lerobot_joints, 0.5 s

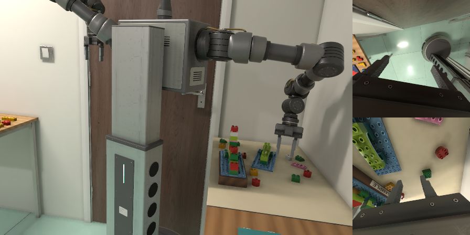R joints 86 71 -122 109 -72 -4 -63, 289 -509 94, -30 -5 -95, 18 -98 -1, 47. L joints 44 140 -39 139 -73 33 110, 140 544 426, 0 0 -100, 0 -100 0, 110. Torso joints 799. Base. Camera -896 -687 496, 82 52 -24, 55 -84 6
{"right_j1.pos": 86.1, "right_j2.pos": 70.7, "right_j3.pos": -121.7, "right_j4.pos": 109.3, "right_j5.pos": -72.3, "right_j6.pos": -4.0, "right_j7.pos": -62.7, "right_grip.pos": 42, "left_j1.pos": 43.9, "left_j2.pos": 139.9, "left_j3.pos": -39.0, "left_j4.pos": 138.6, "left_j5.pos": -72.5, "left_j6.pos": 33.4, "left_j7.pos": 109.6, "left_grip.pos": 100, "t1.pos": 798.5, "forward.pos": 0.0, "left.pos": 0.0, "turn_left.pos": 0.0}

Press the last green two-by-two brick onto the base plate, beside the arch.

{"right_j1.pos": 81.4, "right_j2.pos": 77.7, "right_j3.pos": -123.7, "right_j4.pos": 102.7, "right_j5.pos": -66.8, "right_j6.pos": -6.7, "right_j7.pos": -76.6, "right_grip.pos": 42, "left_j1.pos": 43.9, "left_j2.pos": 139.8, "left_j3.pos": -39.1, "left_j4.pos": 138.5, "left_j5.pos": -72.5, "left_j6.pos": 33.3, "left_j7.pos": 109.6, "left_grip.pos": 100, "t1.pos": 798.6, "forward.pos": 0.1, "left.pos": 0.0, "turn_left.pos": 0.0}
